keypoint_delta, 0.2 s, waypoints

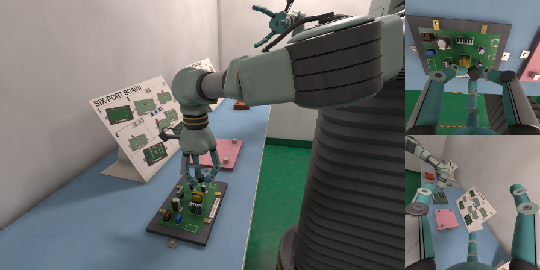R 251 -20 974, -78 7 -62, -62 6 78, 142, tips 0 -82 147, 71 41 147, -71 41 147. L -26 342 474, 0 100 0, -27 0 96, 21, tips 0 18 147, 16 -10 146, -16 -9 147. Base. Camera 420, -2 42 91, 100 6 0

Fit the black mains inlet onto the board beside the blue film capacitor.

R500500500500500500500500500t500500500 L485500433511500485491499512t500493497i493505496m507506496 B500500500
